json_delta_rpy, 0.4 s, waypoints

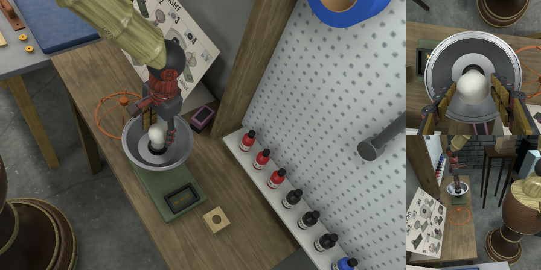R 631 -12 1087, -1 -1 -100, -50 86 0, 65. Base. Camera 514 -492 1896, 25 47 -85, 96 -22 15

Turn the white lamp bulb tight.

{"arm": {"position": {"x": 0.4, "y": 0.3, "z": 0.5}, "rotation": {"roll": 0.4, "pitch": 0.0, "yaw": 51.4}}, "base": {"forward": 0.3, "left": -0.1, "turn_left": 0.0}}
